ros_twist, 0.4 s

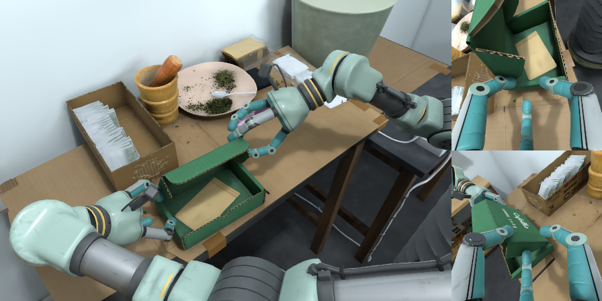R 552 205 132, 38 78 -49, 32 -61 -72, 52, tips 0 -34 147, 29 17 146, -29 17 146. L 550 411 62, 16 -71 -69, -98 -21 -1, 47, tips 0 32 143, 24 -15 145, -29 -17 146. Base. Camera 179 539 619, 54 -43 -72, -64 -77 -2

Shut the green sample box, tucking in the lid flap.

right_twist: {linear: {x: -0.004, y: 0.002, z: -0.003}, angular: {x: 0.01, y: -0.03, z: 0.03}}
right_gripper: {position: 0.050}
right_thumb: {thumb_x: 0.000, thumb_y: 0.003, thumb_z: 0.001}
right_index: {index_x: 0.000, index_y: 0.000, index_z: 0.000}
right_middle: {middle_x: -0.001, middle_y: -0.002, middle_z: 0.003}
left_twist: {linear: {x: 0.001, y: 0.003, z: 0.016}, angular: {x: -0.05, y: 0.05, z: 0.05}}
left_gripper: {position: 0.025}
left_thumb: {thumb_x: 0.000, thumb_y: -0.026, thumb_z: -0.007}
left_index: {index_x: -0.040, index_y: 0.021, index_z: -0.013}
left_middle: {middle_x: 0.038, middle_y: 0.022, middle_z: -0.012}
cmd_vel: {linear: {x: 0.000, y: 0.000}, angular: {z: 0.000}}
